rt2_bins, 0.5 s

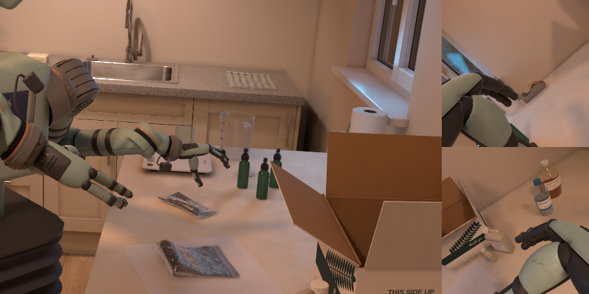R 495 -50 374, -25 86 -44, 94 9 -34, 81, tips 13 -10 103, 18 89 104, 3 90 105. L 151 582 142, 24 51 -83, -36 -74 -56, 70, tips 13 2 105, 18 -80 105, 3 -81 105. Camera 1213 -625 717, -62 72 -30, 74 67 8

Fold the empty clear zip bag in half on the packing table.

1 128 128 128 128 128 128 0 128 128 128 128 128 128 128 128 128 128 128 128 128 128 128 32 128 128 128 128 128 128 128 128 128
